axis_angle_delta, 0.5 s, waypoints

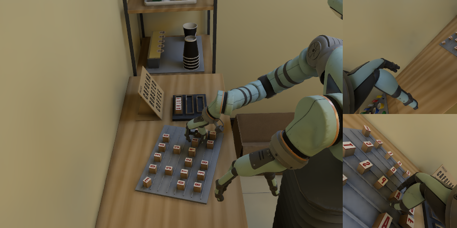R 479 -203 35, 1 1 -100, 97 -25 0, 18, tips 12 18 104, 12 60 106, 6 36 62. L 392 325 391, 0 0 -100, -100 0 0, 81, tips 13 10 103, 18 -89 104, 3 -89 105. Base. Camera 491 738 903, 6 -78 -62, -100 -3 -6

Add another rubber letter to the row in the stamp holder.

right position: 0.0 0.0 0.0; gripper: 0.0; thumb: 0.1 0.8 0.0; index: 0.1 -1.2 -0.1; middle: 0.0 0.0 -0.1
left position: 0.0 0.0 0.0
base: 0.0 0.0 0.0
